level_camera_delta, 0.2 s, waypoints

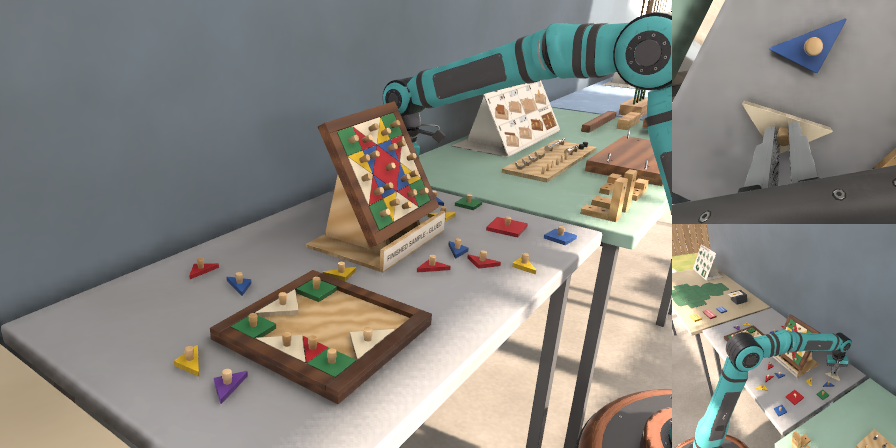R 163 500 1413, 0 100 0, 19 0 -98, 11. Base. Camera 526, 0 39 92, 100 -1 0

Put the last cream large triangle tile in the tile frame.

R505476500500500500489 B500500500
